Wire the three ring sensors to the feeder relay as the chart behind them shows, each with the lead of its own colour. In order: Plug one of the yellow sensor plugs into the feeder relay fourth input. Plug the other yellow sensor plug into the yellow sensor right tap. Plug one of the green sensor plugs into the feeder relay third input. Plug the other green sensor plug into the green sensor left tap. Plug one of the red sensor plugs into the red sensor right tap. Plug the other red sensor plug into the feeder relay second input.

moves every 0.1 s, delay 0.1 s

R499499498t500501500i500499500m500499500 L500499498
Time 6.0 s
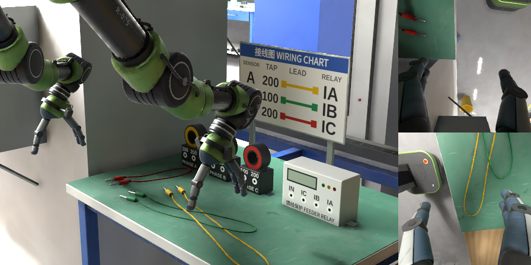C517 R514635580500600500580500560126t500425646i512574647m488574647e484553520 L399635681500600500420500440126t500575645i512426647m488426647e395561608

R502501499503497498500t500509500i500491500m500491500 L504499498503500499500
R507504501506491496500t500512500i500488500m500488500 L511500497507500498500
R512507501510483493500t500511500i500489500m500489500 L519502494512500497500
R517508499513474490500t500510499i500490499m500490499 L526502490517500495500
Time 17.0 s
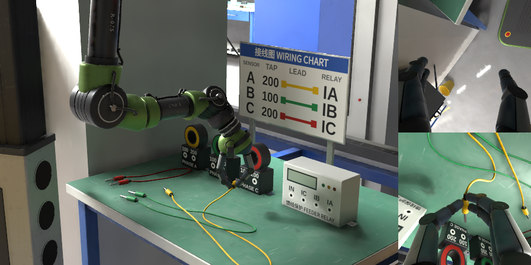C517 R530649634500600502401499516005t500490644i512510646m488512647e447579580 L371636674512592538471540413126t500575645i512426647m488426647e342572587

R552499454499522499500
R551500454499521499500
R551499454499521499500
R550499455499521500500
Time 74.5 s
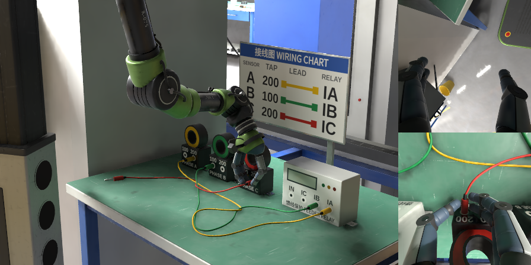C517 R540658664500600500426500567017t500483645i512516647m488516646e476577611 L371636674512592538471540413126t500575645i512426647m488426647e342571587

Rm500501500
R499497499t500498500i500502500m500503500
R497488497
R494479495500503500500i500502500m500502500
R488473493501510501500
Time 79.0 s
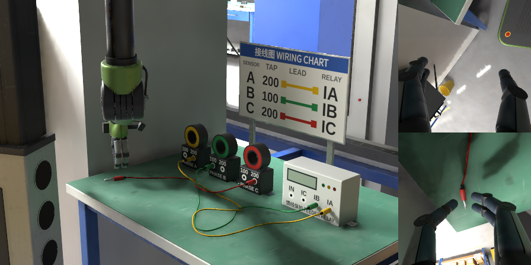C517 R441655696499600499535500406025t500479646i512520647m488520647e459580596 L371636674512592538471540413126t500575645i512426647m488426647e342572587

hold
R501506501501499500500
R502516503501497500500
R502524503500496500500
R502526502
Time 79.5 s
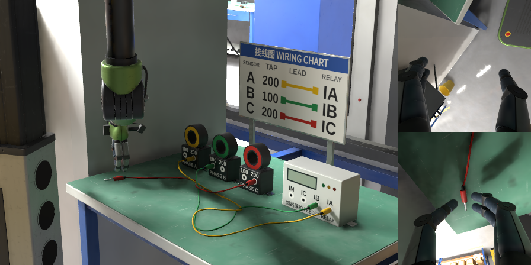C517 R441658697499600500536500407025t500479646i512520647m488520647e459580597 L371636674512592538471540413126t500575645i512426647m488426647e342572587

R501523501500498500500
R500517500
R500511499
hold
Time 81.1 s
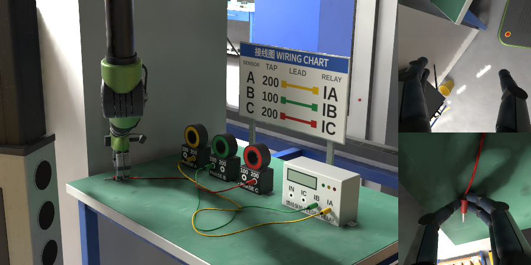C517 R442666697499600500539500408008t500486645i512511647m488511647e458580601 L371636674512592538471540413126t500575645i512426647m488426647e342572587

Rt500526485i500480490m500480490
Rt500525486
hold
hold
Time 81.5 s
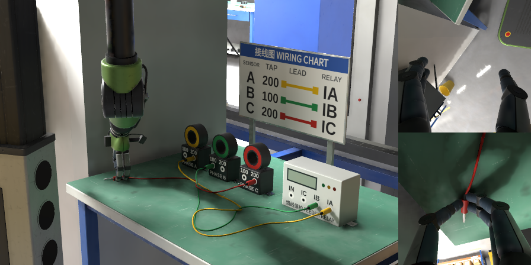C517 R442666697499600500539500408005t500489644i512511646m488511646e458580601 L371636674512592538471540413126t500575645i512426647m488426647e342572587

R501491498
R502480497500498500500
R508469494500492500500
R515465490499485499500
R526466484498476498500
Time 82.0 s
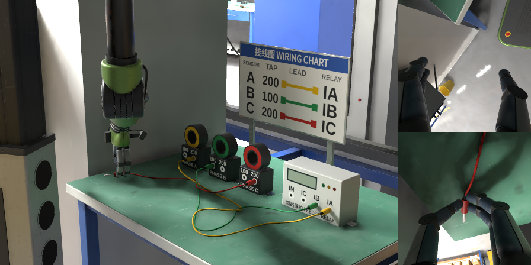C517 R442661697499600499541500409005t500489644i512511646m488511647e459580598 L371636674512592538471540413126t500575645i512426647m488426647e342572587

R536471479497468497500
R543479475497463496500
R547486474496461495500
R547492473496461494500
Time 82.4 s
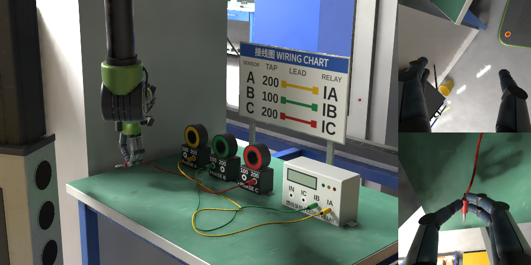C517 R453651690502600497568496426005t500489644i512511646m488511647e460581594 L371636674512592538471540413126t500575645i512426647m488426647e342572587

R546495473496460494500
R545496472496460493500
R544496472496460493500
R544497471497461492500
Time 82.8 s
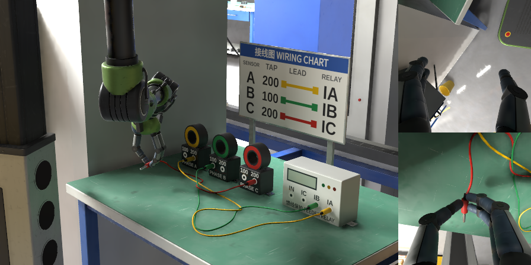C517 R469649681511599497593489464005t500489644i512511646m488511647e460581593 L371636674512592538471540413126t500575645i512426647m488426647e342572587

R544498471498461491500
R545499470500461490500
R545499470501461490500
R544499468501461491500
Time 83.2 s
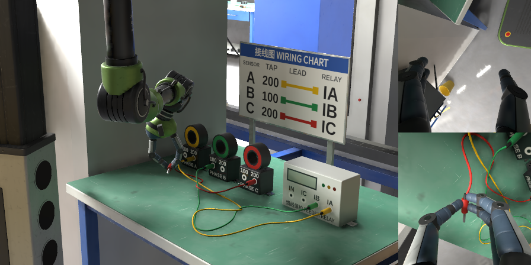C517 R484648672520598503597479508005t500489644i512511646m488511647e460581592 L371636674512592538471540413126t500575645i512426647m488426647e342572587

R544499468502461491500
R545498467503461492500
R545499467503461493500
R546499466502461495500
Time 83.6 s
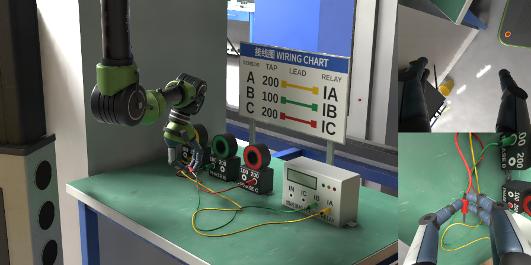C517 R498648662525595517582470549005t500489644i512511646m488511647e457581586 L371636674512592538471540413126t500575645i512426647m488426647e342572587

R546500466500460497500
R546500466497460499500
R546500466495461501500
R545500467492461501500
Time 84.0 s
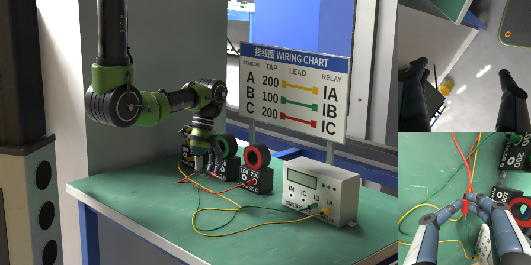C517 R513647652517594529551466579005t500489644i512511646m488511647e455580586 L371636674512592538471540413126t500575645i512426647m488426647e342572587

R545500467490462501500
R545501468488461500500
R545501468488461499500
R545502468488461498500
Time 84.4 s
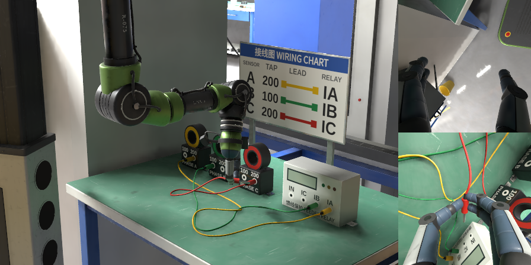C517 R528647641502597525511474596005t500489644i512511646m488511647e460581591 L371636674512592538471540413126t500575645i512426647m488426647e342572587

R544501467488462496500
R542501465488462495500
R539501464489462494500
R535501466491465493500
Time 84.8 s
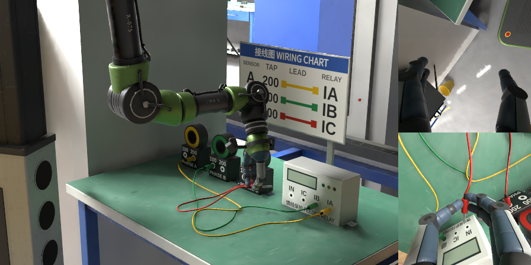C517 R542648630496599512468487594005t500489644i512511646m488511647e466580595 L371636674512592538471540413126t500575645i512426647m488426647e342572587

R531501470493469493500
R528505478495475494500
R527511487496479496500
R524519498498485497500
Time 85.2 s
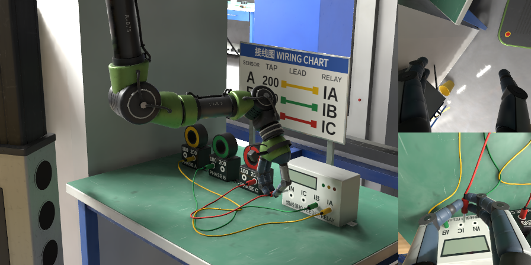C517 R553649619499600503435497576005t500489644i512511646m488511647e466580594 L371636674512592538471540413126t500575645i512426647m488426647e342572587

R521523506499490498500
R515520509
R510514508
R505507504500499499500
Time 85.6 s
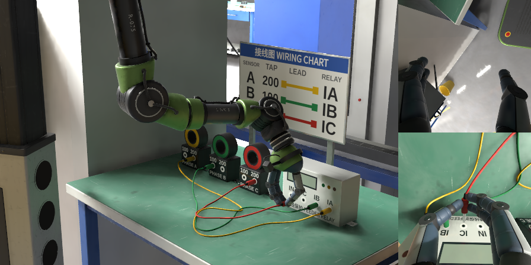C517 R561656620500600501425500566005t500489644i512511646m488511647e471580596 L371636674512592538471540413126t500575645i512426647m488426647e342572587

R502503502
hold
hold
hold
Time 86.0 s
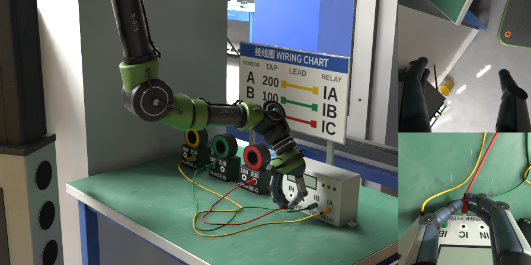C517 R562658621501600501425500566005t500489644i512511646m488511647e473580597 L371636674512592538471540413126t500575645i512426647m488426647e342572587

R502499502500501501500
R504499504499501501500
R508498507
R509499508
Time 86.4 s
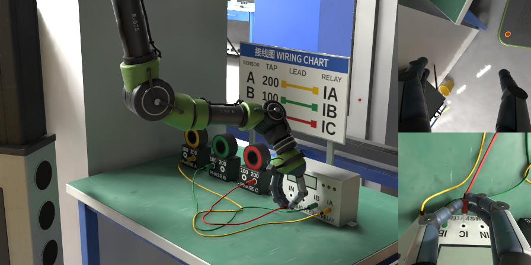C517 R563658622500600500425500566005t500489644i512511646m488511647e474579598 L371636674512592538471540413126t500575645i512426647m488426647e342572587

R512499510
R512499510
R512499510
R512499510
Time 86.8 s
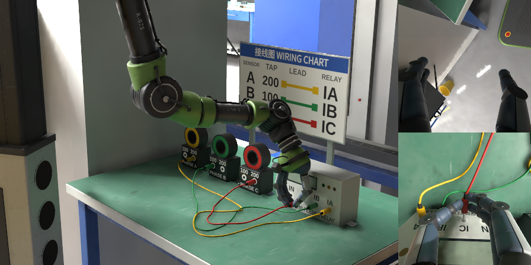C517 R567658625500600500425500566005t500489644i512511646m488511647e479578600 L371636674512592538471540413126t500575645i512426647m488426647e342572587

R514498512
R513499512
R514498512
R515498513501500499500
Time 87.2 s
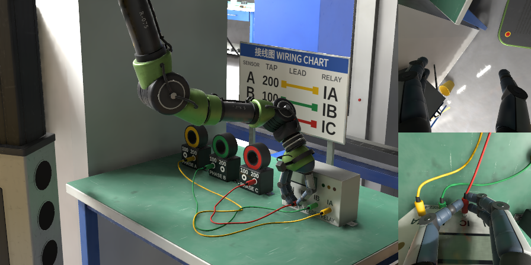C517 R569658627499600499425500567005t500489644i512511646m488512647e483577603 L371636674512592538471540413126t500575645i512426647m488426647e342572587

R511499509
hold
R505499504
R502499501
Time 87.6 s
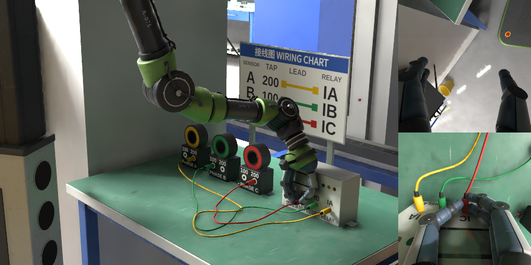C517 R571658628499600499425500567005t500489644i512511646m488512647e486576604 L371636674512592538471540413126t500575645i512426647m488426647e342572587

R499499499
R498499498
R497499498
hold
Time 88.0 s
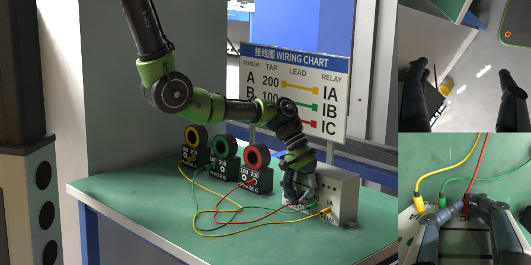C517 R571658628500600499425500566005t500489644i512511646m488511647e484577603 L371636674512592538471540413126t500575645i512426647m488426647e342572587

R498499499
hold
hold
Rt500521489i500482492m500482491
Rt500510495i500492496m500491495
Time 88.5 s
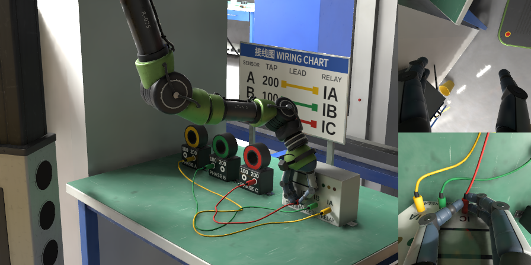C517 R571658628500600500425500566005t500489644i512511646m488511647e483577603 L371636674512592538471540413126t500575645i512426647m488426647e342572587

Rt500497501i500502500m500502499
Rt500492502i500506500m500506500
Rt500492502i500506501
Rt500493501m500505500
Rt500498500i500502500m500502500
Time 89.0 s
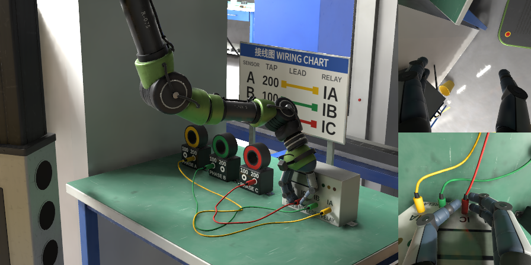C517 R570658628500600500425500566016t500483645i512516646m488516646e483577603 L371636674512592538471540413126t500575645i512426647m488426647e342572587

hold
R499494499t500493500i500508500m500508500
R497485497t500490500i500511500m500510500
R492477493t500492500i500509500
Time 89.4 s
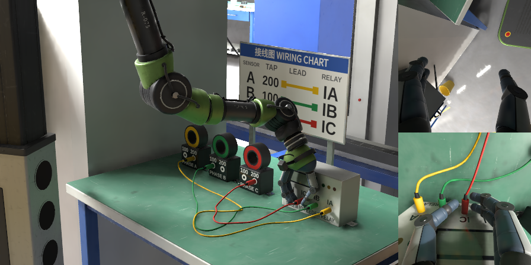C517 R570658628500600500425500566023t500479645i512519647m488519646e483577603 L371636674512592538471540413126t500575645i512426647m488426647e342572587

R486471488t500496500
R476471481
R466473472
R459476465
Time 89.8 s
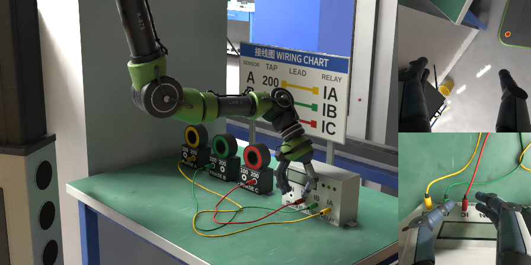C517 R567649625500600500425500566039t500471646i512528647m488528646e477579599 L371636674512592538471540413126t500575645i512426647m488426647e342572587

R456476462
R459477465
R465480470
R474485477
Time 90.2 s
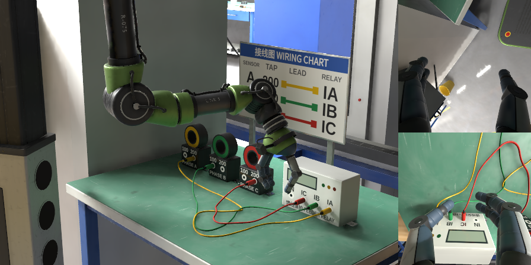C517 R553641613500600500425500566040t500471646i512528647m488528646e460581591 L371636674512592538471540413126t500575645i512426647m488426647e342572587

R482490485
R490495491
hold
hold
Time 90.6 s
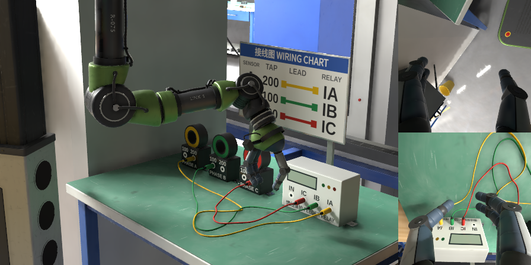C517 R546637607500600500425500566040t500471646i512528647m488528646e452580588 L371636674512592538471540413126t500575645i512426647m488426647e342572587

hold
hold
R499499500
hold
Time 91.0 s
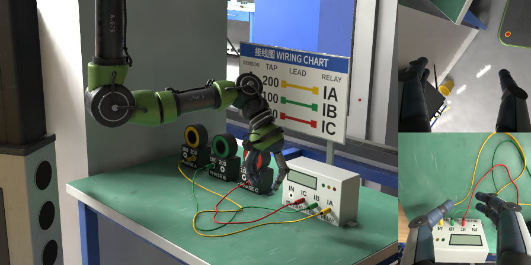C517 R545637607500600500425500566040t500471646i512528647m488528646e452580588 L371636674512592538471540413126t500575645i512426647m488426647e342572587

hold
hold
hold
hold
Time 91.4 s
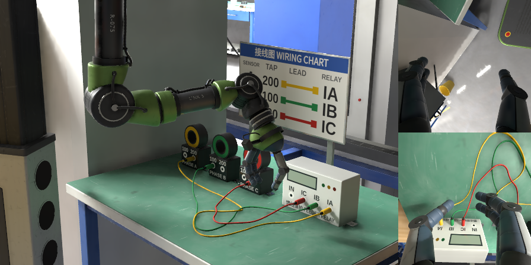C517 R545637607500600500425500566040t500471646i512528647m488528646e452580588 L371636674512592538471540413126t500575645i512426647m488426647e342572587

done
